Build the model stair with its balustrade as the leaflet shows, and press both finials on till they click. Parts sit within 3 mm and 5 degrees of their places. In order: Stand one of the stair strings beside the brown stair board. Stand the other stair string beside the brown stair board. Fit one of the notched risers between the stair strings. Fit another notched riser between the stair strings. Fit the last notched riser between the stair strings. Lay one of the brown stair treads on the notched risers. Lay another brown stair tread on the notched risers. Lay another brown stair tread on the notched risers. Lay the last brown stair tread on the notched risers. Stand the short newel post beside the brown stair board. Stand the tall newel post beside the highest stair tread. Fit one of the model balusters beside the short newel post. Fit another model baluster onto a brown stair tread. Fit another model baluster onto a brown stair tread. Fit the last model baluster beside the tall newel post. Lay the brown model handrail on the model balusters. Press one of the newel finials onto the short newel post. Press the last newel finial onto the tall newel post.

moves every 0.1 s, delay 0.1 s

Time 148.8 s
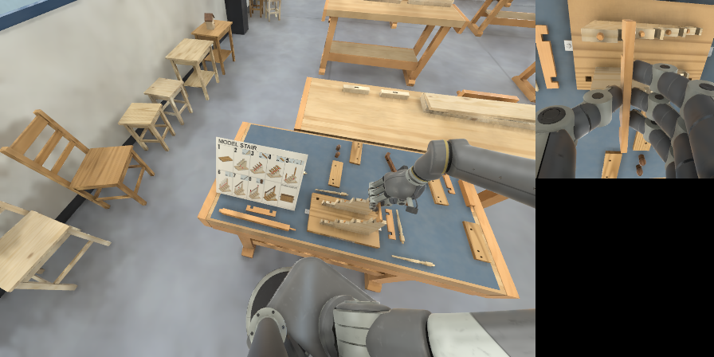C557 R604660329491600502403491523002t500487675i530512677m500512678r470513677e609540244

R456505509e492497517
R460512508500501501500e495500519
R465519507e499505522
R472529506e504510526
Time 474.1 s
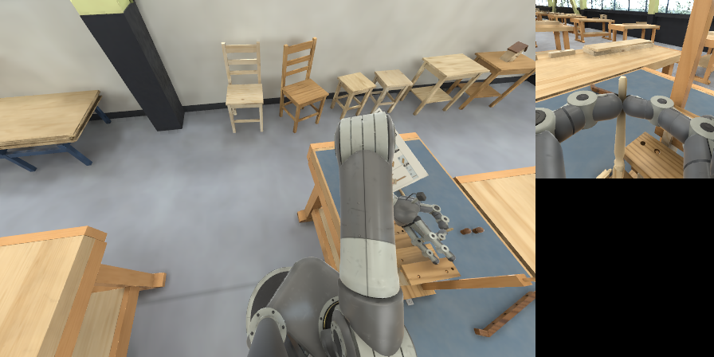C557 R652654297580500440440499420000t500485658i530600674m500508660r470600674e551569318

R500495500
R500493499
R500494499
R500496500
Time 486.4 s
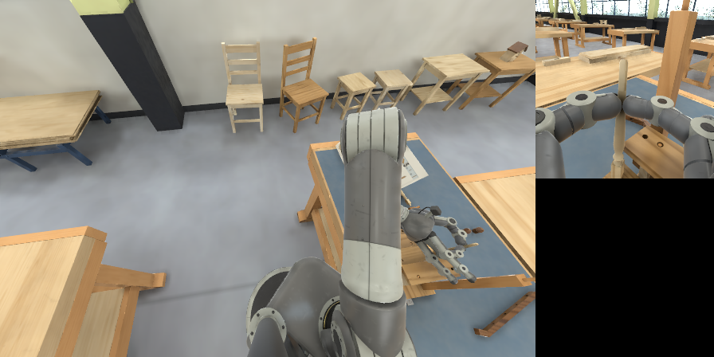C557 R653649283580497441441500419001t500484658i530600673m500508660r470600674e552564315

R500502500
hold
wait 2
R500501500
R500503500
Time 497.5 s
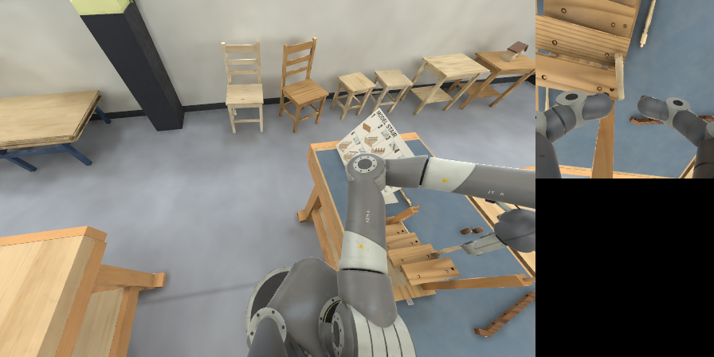C557 R655641284505600502594495535024t500476658i530625657m500523660r470625657e575615328

R500513500
R500509500
R500506500
R500503500
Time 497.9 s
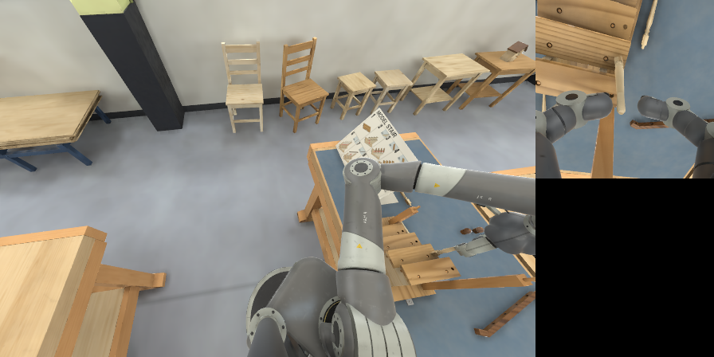C557 R655645284505600501594495535024t500476658i530625657m500523660r470625657e575619328

hold
hold
Rt500507500m500495500
hold
Rm500495500
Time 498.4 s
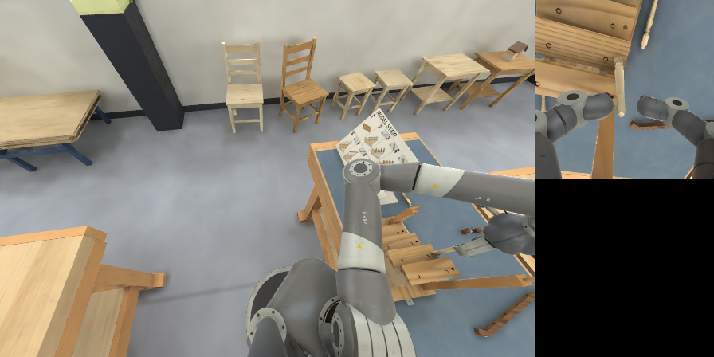C557 R655645284505600502594495535017t500480658i530625657m500520660r470625657e575620328

Rt500504500m500495500
Rt500503500m500495500
Rt500503499m500495499
Rt500504499m500494500
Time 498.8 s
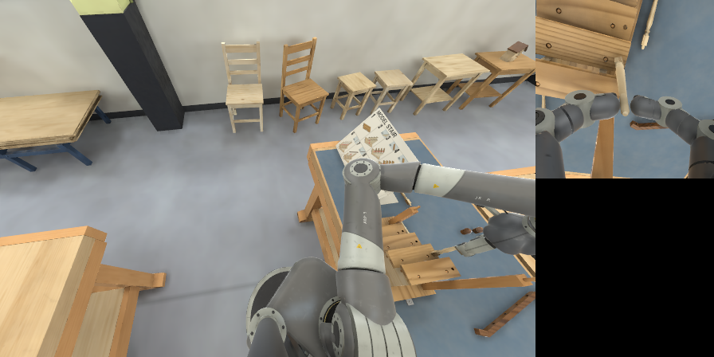C557 R655645284505600502594495535007t500484659i530625657m500514660r470625657e575620328

Rt500504499m500495500
Rt500500499m500499499
Rt500501498i500498502m500497497r500497502
Rt500502497i500493506m500495496r500493506
Ri500491508r500493506
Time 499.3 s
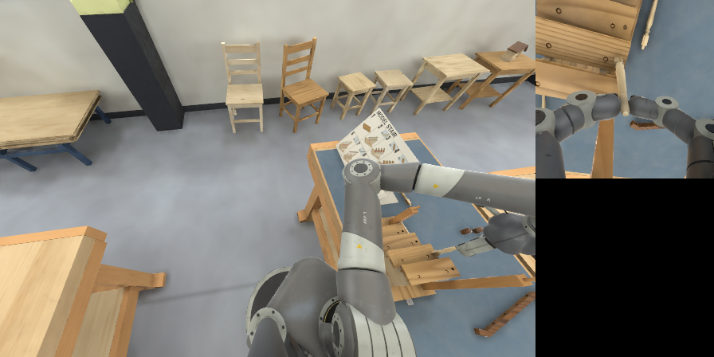C557 R655645284505600502594495535004t500485657i530623659m500512659r470622659e575620328

Rt500503499i500491507m500495498r500492506
Ri500492506r500492506
Ri500493505r500492506
Ri500497502r500492505
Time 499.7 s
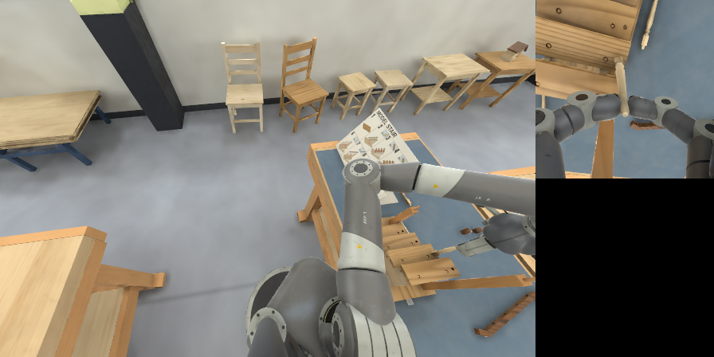C557 R655645284505600502594495535004t500485658i530609670m500512659r470613667e575620328

Rm500495498r500492505
R500499500i500501499r500492505
R500496500r500492505
R500493500e503498499
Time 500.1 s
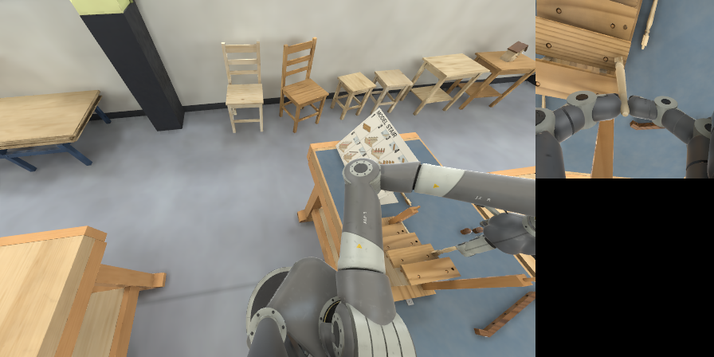C557 R655644284505600502594495535003t500485658i530604673m500512660r470603673e575619328

R500489500
R500488503500501500500
R499489508500504500500
R497492516500507500500
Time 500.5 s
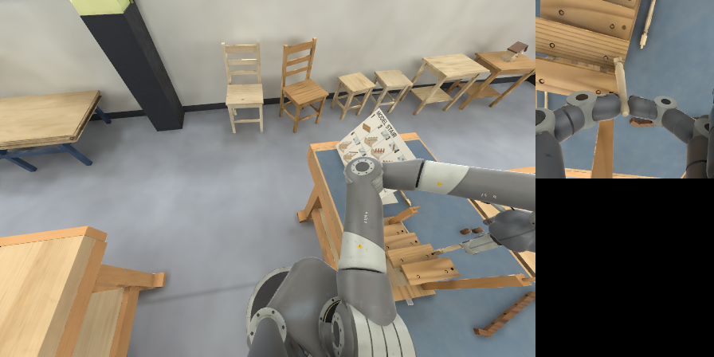C557 R655640286505600501595495532003t500485658i530603673m500512660r470599675e575616328

R496496524500511500500
R495499529500513500500
R495500530500513500500
R496500530500513500500
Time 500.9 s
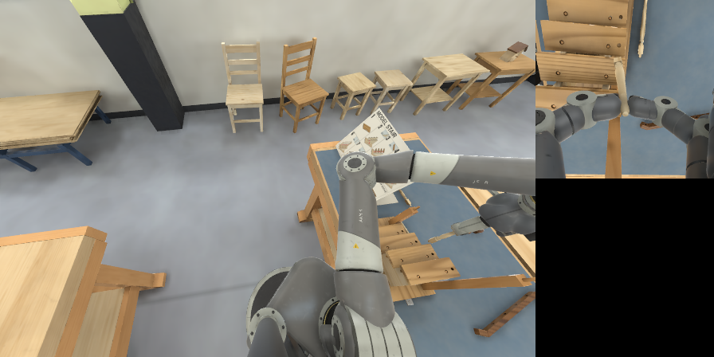C557 R653639298505600500599495514003t500485658i530603674m500512660r470599675e566613329

R496500528501513500500
R496501525501511500500
R497503521500509500500
R498508515500507500500
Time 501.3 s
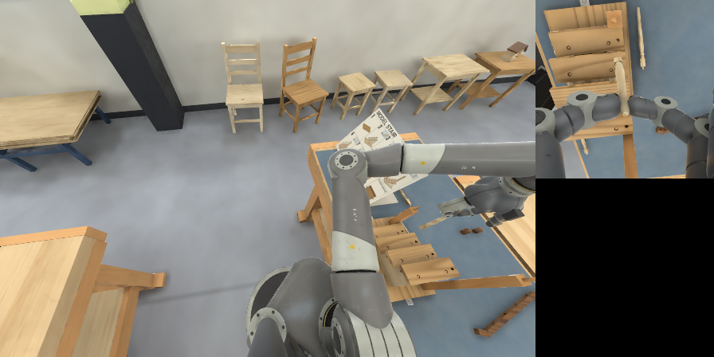C557 R651640309505600499600495496003t500485658i530603674m500512660r470599675e560611330

R499515507
R500520503501501499500
R500522501
R500522500
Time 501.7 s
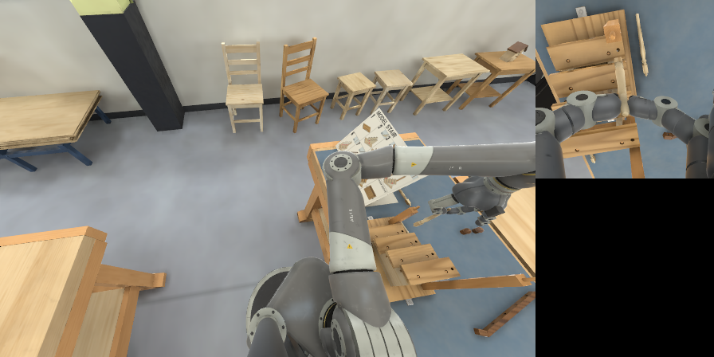C557 R651648311505600500600495493003t500485658i530603674m500512660r470599675e558616331

R500521499
R500519499
R500519500e501517499
R500517500
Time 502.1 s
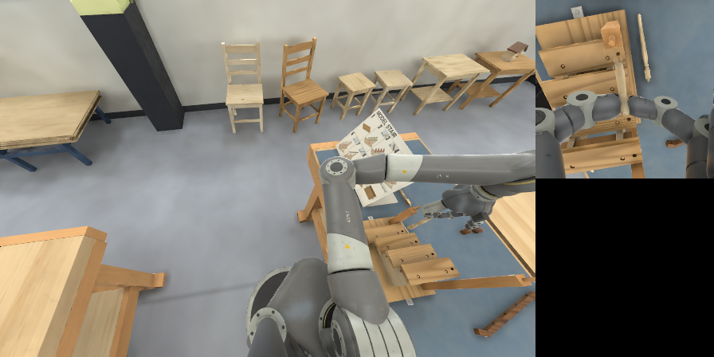C557 R651657311505600500600495493003t500485658i530603674m500512660r470599675e557623331

R500513500
R500508500
hold
hold
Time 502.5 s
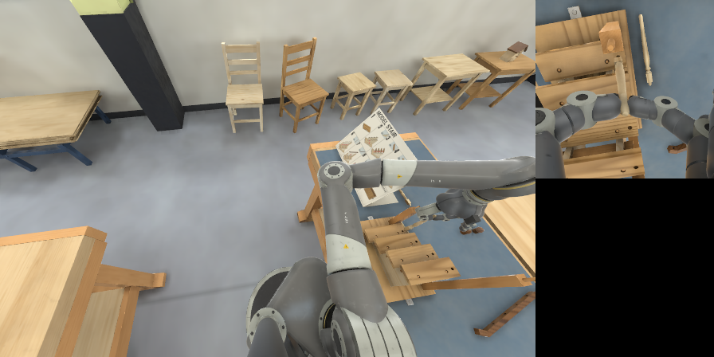C557 R651661311505600500600495493003t500485658i530603674m500512660r470599675e557626330

hold
R499500499499502500500
R498500499499503499500
R498500499499503498500
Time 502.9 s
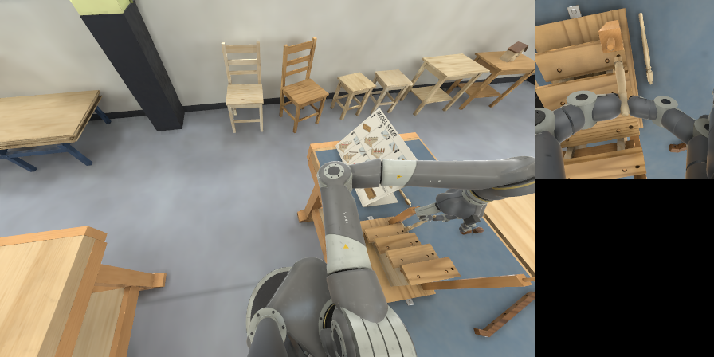C557 R651661311506600499599494491003t500485658i530603674m500512660r470599675e556627330

R498501499499503498500
R499504499
R500507500500501500500
R500507500
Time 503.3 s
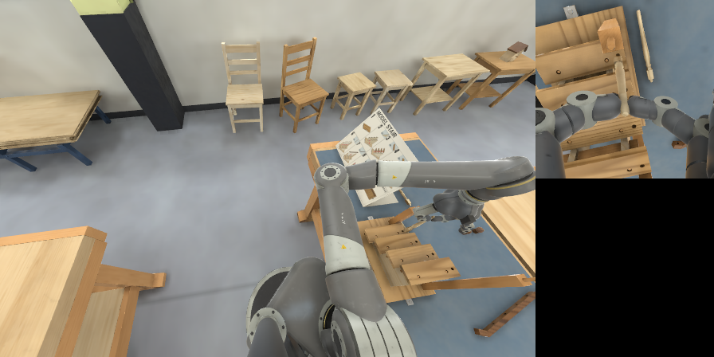C557 R650663311508600498599492488003t500485658i530603674m500512660r470599675e554629330

R500506500
R500504500
R500503500
R500503500
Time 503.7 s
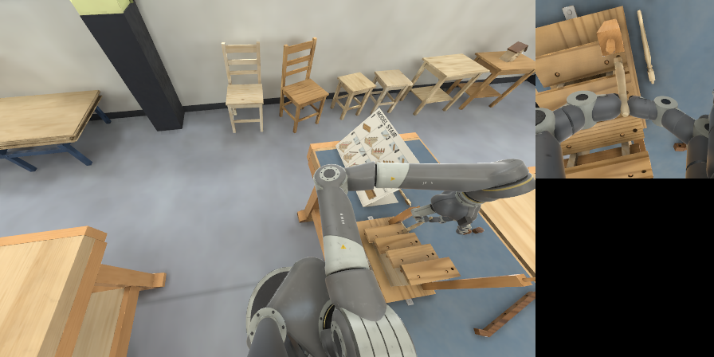C557 R650664311508600498599492487003t500485657i530603674m500511659r470599675e554630330

R500503500
hold
hold
Rt500503499i500505497m500497499
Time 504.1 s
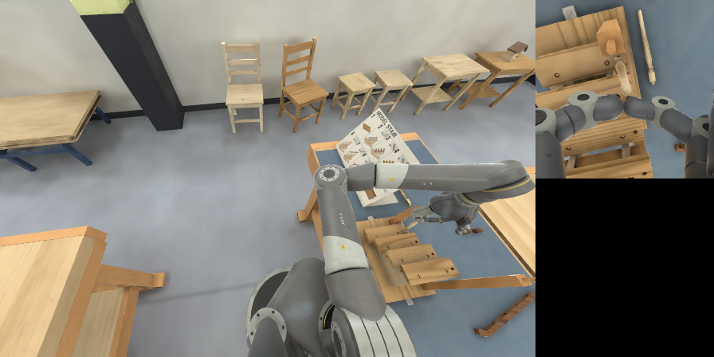C557 R650665311507600498599492487000t500487657i530603674m500508658r470599675e554631330

R500500500m500497499
hold
Rt500503499m500497499
Rm500497499
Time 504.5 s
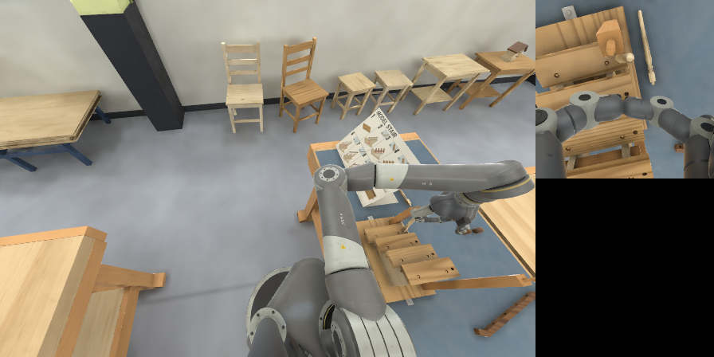C557 R650665311507600498599492487000t500488657i530607671m500508658r470599675e554631330

hold
Rt500502499i500502499m500498499r500502499
Rt500499500i500505496m500502500r500512493
Rt500495501i500514489m500506501r500515490
Rt500494501i500513490m500507502r500521485
Rr500516488
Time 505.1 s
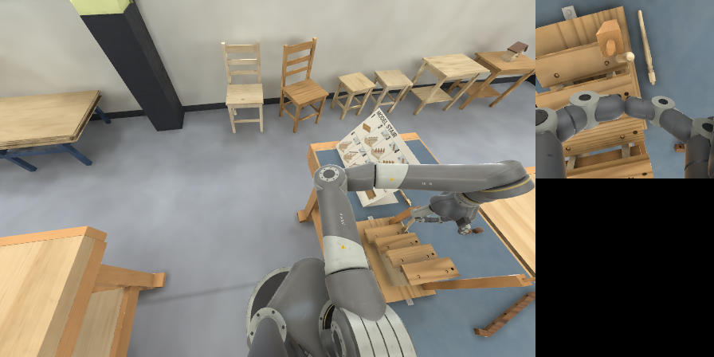C557 R650665311507600498599492487002t500486657i530612667m500511659r470611668e554631330

Ri500507494r500511491
Ri500505496m500502500
Ri500505496
hold
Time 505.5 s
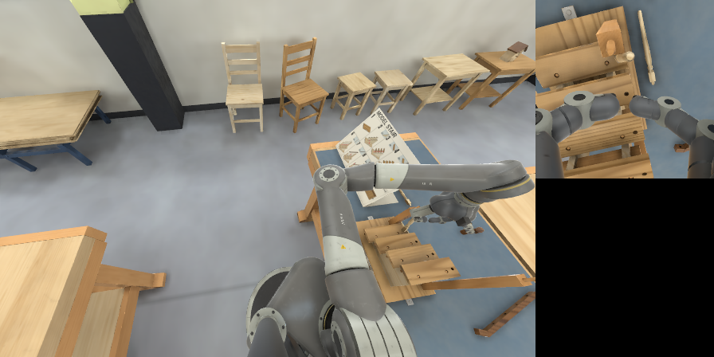C557 R650665311507600498599492487010t500482658i530619662m500515660r470623659e554631330

Ri500505496
hold
hold
R500493500
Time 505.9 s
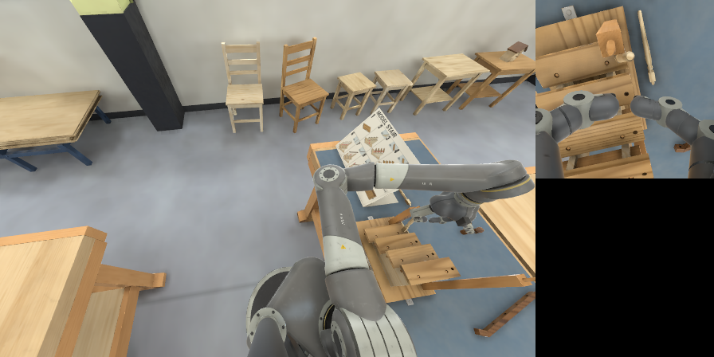C557 R650665311507600498599492487010t500482658i530623659m500516660r470623659e554631330

R500487500i500502498
R500483500
R500483500
R500489499i500503497
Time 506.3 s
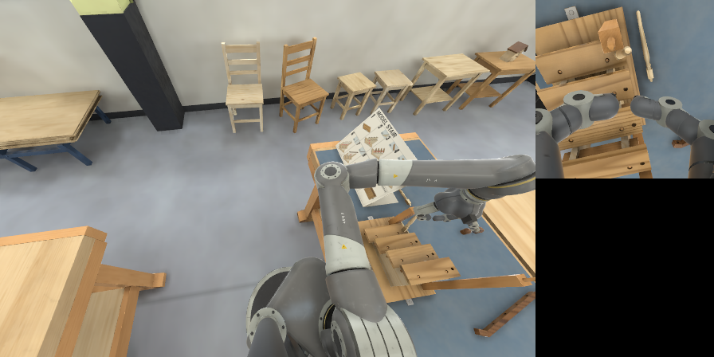C557 R650659311508600498599492487010t500482658i530623659m500516660r470623659e555626330

hold
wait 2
Rt500497503m500503503
Rt500482515m500518514
Rt500457522m500545521
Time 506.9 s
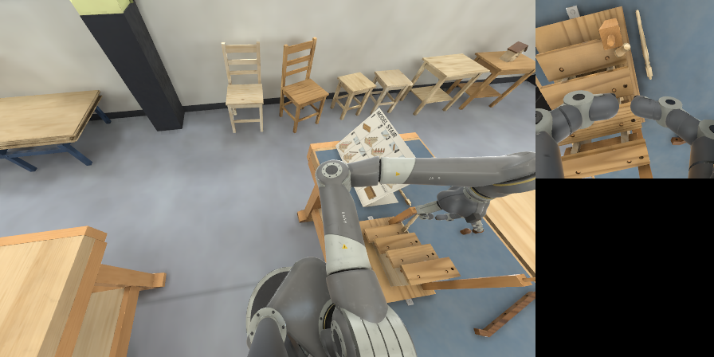C557 R650658311507600498599492487013t500481659i530623659m500517662r470623659e555625330

Rt500438517m500561516
Rt500444506m500555504
Rt500461497m500534497
Rt500480495m500515496
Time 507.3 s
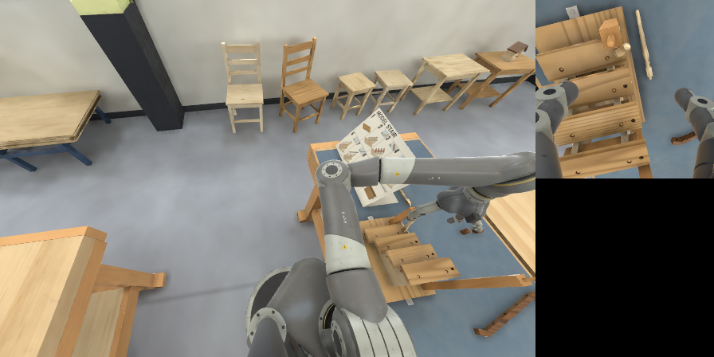C557 R650658311507600498599492487137t500421680i530623659m500581681r470623659e555625330

hold
hold
R501499499499502501500t500506499i500502498m500493500
R502497498499504502500t500511499m500488500
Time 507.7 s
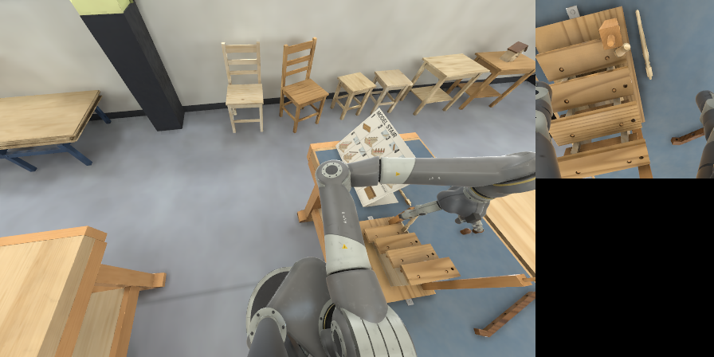C557 R650658311507600498599492487152t500409677i530623659m500590678r470623659e555625330

R503495496498507504500t500510499m500489500
R503492495496510506500t500509499m500490499
R504489493495513507500t500508500m500489500
R505488492494515508500t500507500m500489500
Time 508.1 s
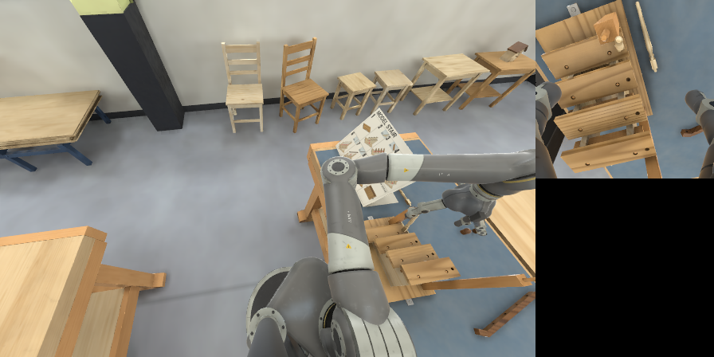C557 R651655309499600493597499475130t500421676i530622660m500575678r470623659e561617330

R506485492493516508500t500507500m500488500
R506482493491517509500t500507500m500489500
R506481493490518509500t500507500m500489500
R506482494490518508500t500508500m500488500
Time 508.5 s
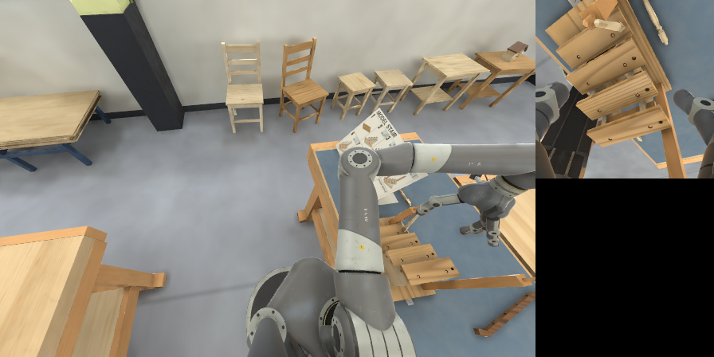C557 R653648305483597483586506450108t500429676i530622660m500561678r470623659e571602327

R507487496490517506500t500508500m500488500
R508492497489517505500t500509500m500488500e523472487
R509497499488517504500t500509499m500488500
R511499502488517503500t500509499m500488500
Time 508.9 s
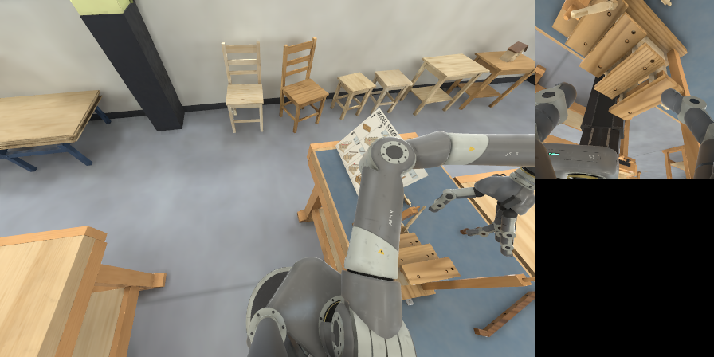C557 R656643303468591474569503427086t500438676i530622660m500547678r470623659e581590322

R514500505488517501500t500509500m500488500e527483483
R517498507488516498500t500509500m500488500e527484482
R519494508489515496500t500512500m500488500
R521490510490515494500t500512500m500488500
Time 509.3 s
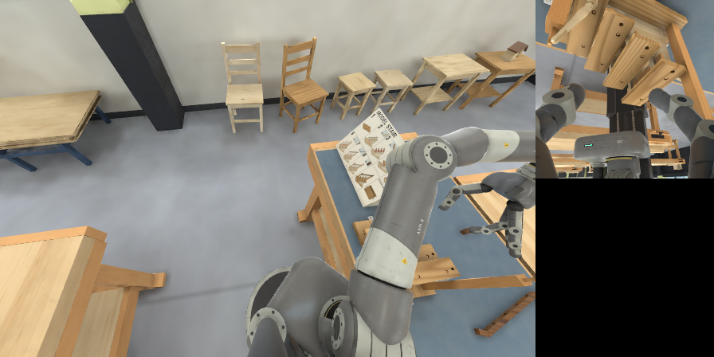C557 R662641305460585466548488413062t500448676i530622660m500533678r470623659e594583314

R525486513491515491500t500512500m500494500
R528484514492515488500t500512500m500494500
R529485514493515486500t500512500
R530488513495515485500t500512500
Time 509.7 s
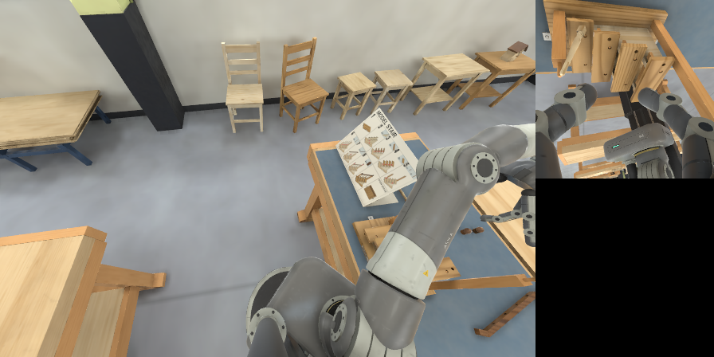C557 R674635311465586462524469408039t500461676i530622660m500524678r470623659e606580305

R531493512497514484500t500512500
R530497511499514483500t500501499m500497499
R529500510500515483500t500503499i500500499m500493498r500499501
R528499509501514483500t500502500i500503497m500499500r500502498
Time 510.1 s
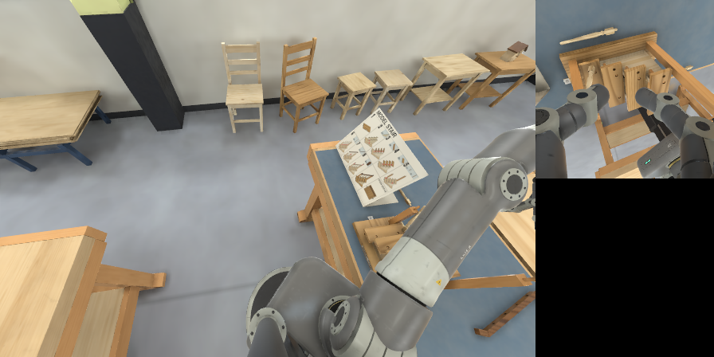C557 R687632316478591465495463407027t500471676i530621660m500521678r470623659e614584300

R523500507502512485500t500505499i500503497m500497499r500501499
R514500506502511487500t500507499i500501500m500495498r500497502
R502502506502509489500t500501500i500505495m500503500r500502498
R490504506502507491500t500501500i500504496m500500499r500503497
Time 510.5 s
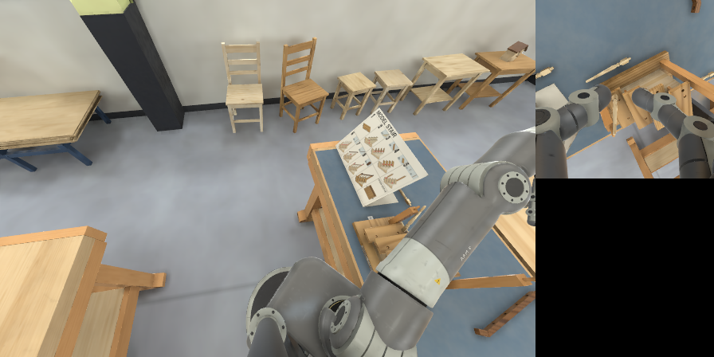C557 R696632319491595469470468410017t500475675i530620662m500516676r470619662e611584303

R477507507501504494500t500501501i500505496m500506502r500503497
R467510507500501497500t500501501r500503497e451503533
R461513507
R459514507r500503497
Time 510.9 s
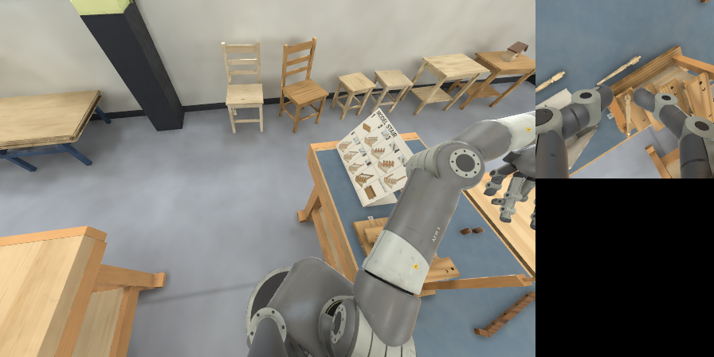C557 R685637322497596471463472411021t500476676i530625657m500521678r470617663e590585316

R458515506499500500500r500504497
R459514506
R460515507
R462515506r500505496e463510511
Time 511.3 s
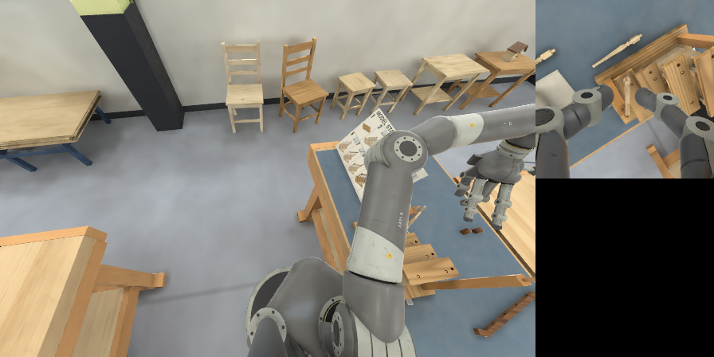C557 R667643325498596471463473411022t500476676i530625657m500521678r470619662e570587324

R468515504r500505496e468510508
R476514502r500504496
R484513500
R490512499r500503497
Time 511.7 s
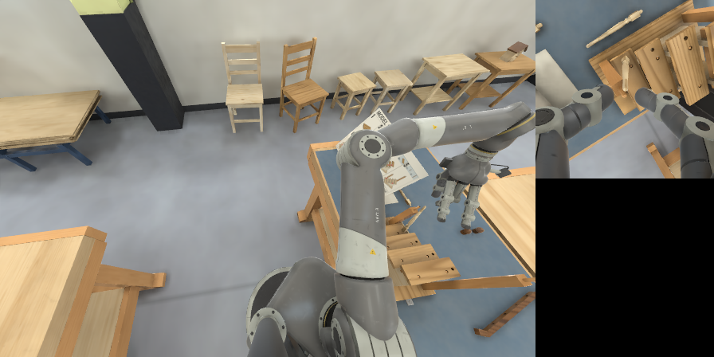C557 R654649326498596471463472411022t500476676i530625657m500521678r470622659e559591327

R495509499r500503497
R498506499
hold
hold
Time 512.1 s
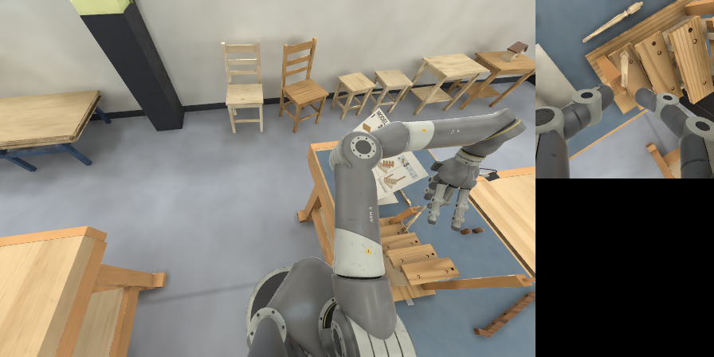C557 R652653326497596471463472411022t500476676i530625657m500521678r470621661e557592327

Rr500503497
hold
R500500499
Rr500503497
hold
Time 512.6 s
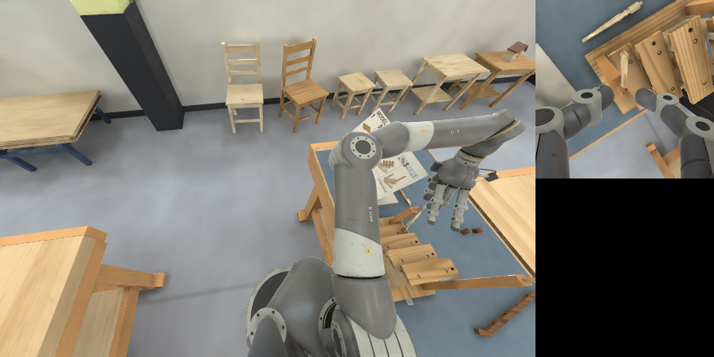C557 R652653326497596471463472411022t500476676i530625657m500521678r470619662e557592327

R500503499r500503497
R500507497r500503497
R500511496r500503497
R500513496
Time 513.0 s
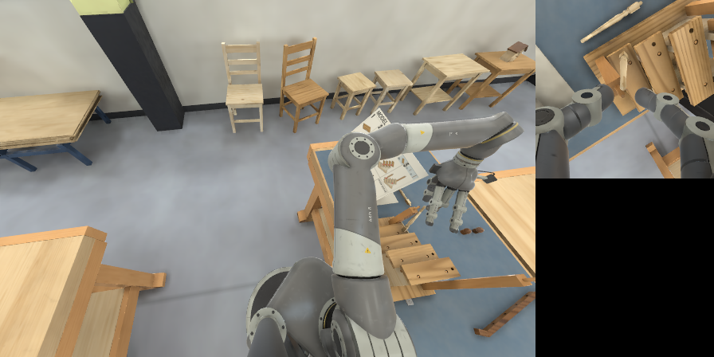C557 R652656325497596471463472411022t500476676i530625657m500521678r470617664e557594328

R500513496
R500511496
R500507497r500506495
R500504499
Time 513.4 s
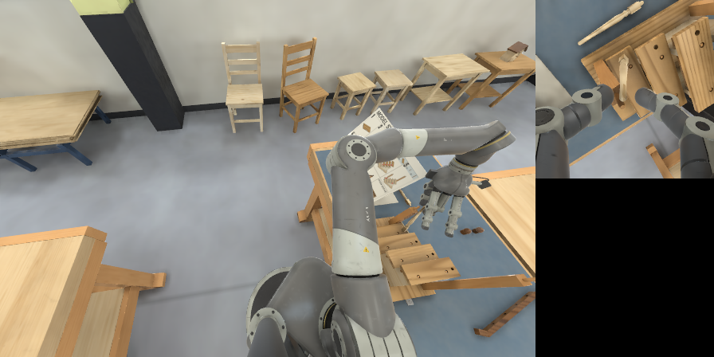C557 R652661323497596471463472411022t500476676i530625657m500521678r470616665e556596328

hold
Rr500505496
R500500499r500505496
Rr500505496
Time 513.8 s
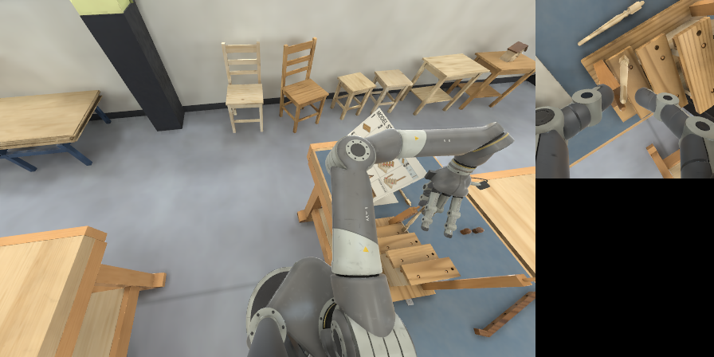C557 R652661323497596471463472411022t500476676i530625657m500521678r470620661e556597328

Rr500504496
hold
Rt500504500m500496500
Rt500505500m500495500
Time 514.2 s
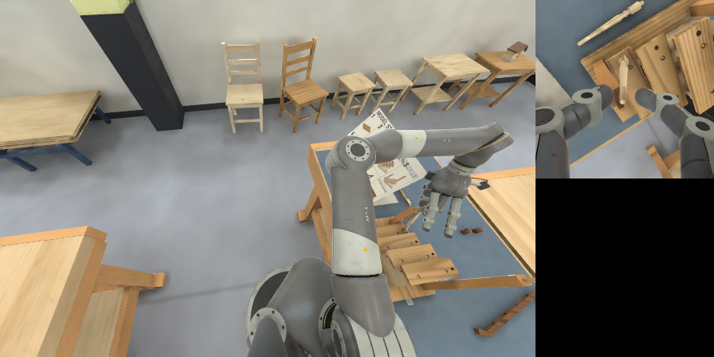C557 R652661323497596471463472411021t500477676i530625657m500521678r470624657e556597328

Rt500505500m500495500
Rt500505500m500495500
Rt500505500m500495500
Rt500505500m500495500
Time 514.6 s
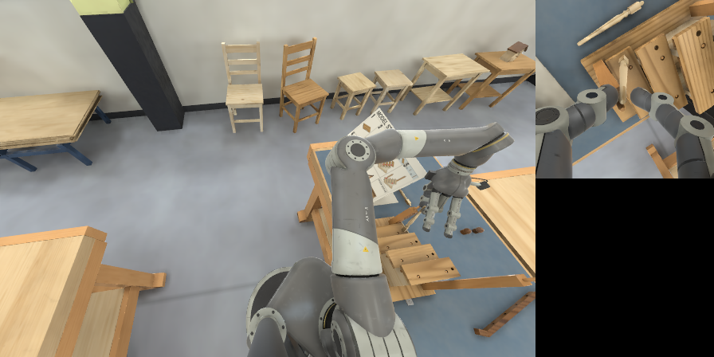C557 R652661323497596471463472411009t500483676i530625657m500515678r470624657e556597328

Rt500505500m500495500
Rt500501500m500499500
Rt500503499i500499501m500495498r500499501
Rt500505497i500495504m500490495r500494505
Rt500506497i500492507m500489495r500493506
Rt500507497m500489496r500492506
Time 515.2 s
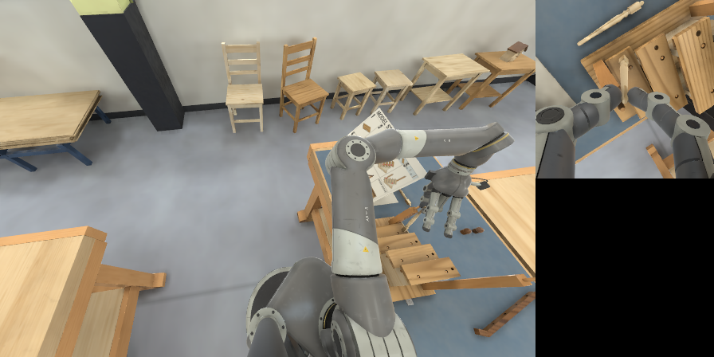C557 R652661323497596471463472411003t500485676i530622659m500512678r470622659e556597328

Ri500492506r500492506
Ri500492506r500492506
Ri500492506r500492505
Ri500492505r500492505
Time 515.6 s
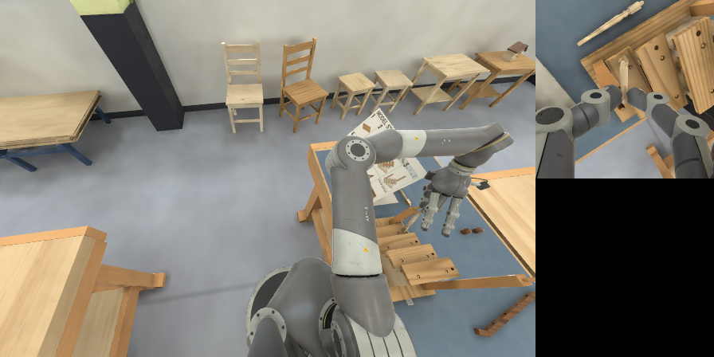C557 R652661323497596471463472411003t500485676i530613667m500512678r470612667e556597328

R499499498502500500500i500494504r500492505
R499498495503500499500i500497502r500492505
R499497491505501499500i500496502r500492505
R499498490507500499500i500497501r500492504e494499500
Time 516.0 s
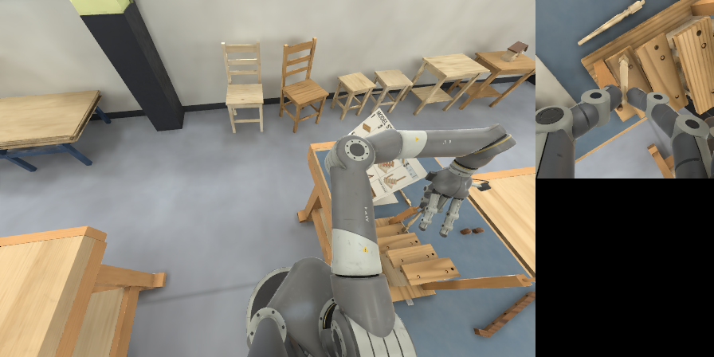C557 R651661322498596474463475411003t500485676i530607671m500512678r470603673e555596328

R499498489508500499500
R498498489507500499500i500496502
R498497489507500499500i500494503r500498501
R498499488507500499500
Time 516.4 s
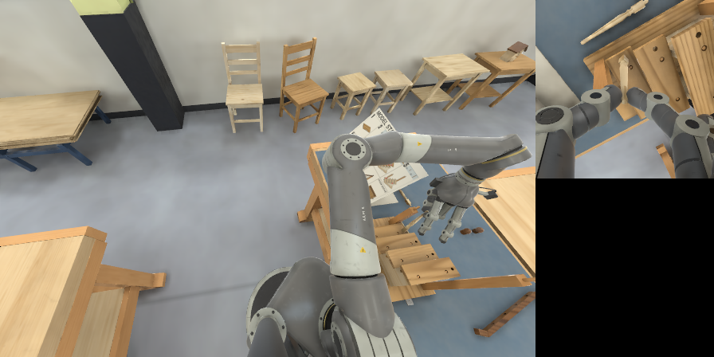C557 R651660317499599485463486408003t500485676i530602673m500512678r470596676e552594328

R498499488507500499500
R499499489507500499500i500497501r500499500
R499499491506500499500
R499500493504500500500
